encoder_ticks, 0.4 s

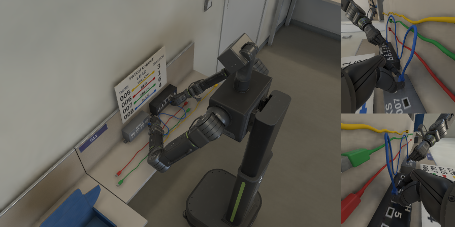R joints 38 44 -81 82 1 1 -8, 537 -149 41, 76 2 -65, 0 100 3, 4, tips 12 27 104, 13 50 105, 5 38 52, -9 36 47, -18 35 43. L joints 35 34 -75 81 8 -9 -19, 540 72 38, 75 0 -66, -3 100 -2, 5, tips 12 -26 104, 13 -50 105, 5 -37 54, -9 -35 49, -18 -34 44. Torso joints 804. Base. Camera -285 932 1554, 39 -51 -77, -80 -59 -2
2482,2550,1132,2983,2060,2058,1955,4,12,27,104,13,50,105,5,38,52,-9,36,47,-18,35,43,2445,2431,1190,2973,2137,1940,1829,5,12,-26,104,13,-50,105,5,-37,54,-9,-35,49,-18,-34,44,804,0,0,2048

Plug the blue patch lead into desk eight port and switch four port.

2506,2536,1113,2953,2067,2070,1964,0,14,39,101,15,37,101,5,38,52,-9,36,47,-18,35,43,2464,2424,1175,2955,2149,1948,1831,0,14,-34,103,14,-45,103,5,-37,55,-9,-35,49,-18,-34,44,804,0,0,2048
